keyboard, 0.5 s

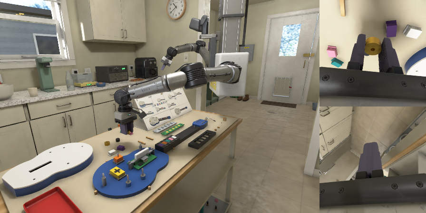R 23 103 1662, -52 85 4, 85 52 -8, 0. L -171 341 796, 0 100 0, -65 0 -76, 26. Base. Camera 436, -1 27 96, 100 3 0

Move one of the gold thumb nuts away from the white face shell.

L> a17 f37 w59 x26
